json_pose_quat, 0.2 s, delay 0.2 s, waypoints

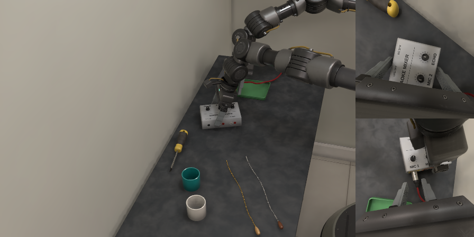R 700 -43 891, 7 48 -88, 89 37 27, 35. L 741 72 856, 34 14 -93, 39 -92 0, 110. Camera 320 1376 1906, 32 -72 -61, -93 -35 -8
{"right": {"position": [0.700, -0.043, 0.891], "rotation": [0.098, -0.513, -0.822, -0.228], "gripper": 0.035}, "left": {"position": [0.741, 0.072, 0.856], "rotation": [0.038, -0.963, -0.195, -0.184], "gripper": 0.110}}

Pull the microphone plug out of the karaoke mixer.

{"right": {"position": [0.703, -0.022, 0.849], "rotation": [0.094, -0.516, -0.821, -0.226]}, "left": {"position": [0.743, 0.073, 0.850], "rotation": [0.037, -0.963, -0.191, -0.187], "gripper": 0.061}}
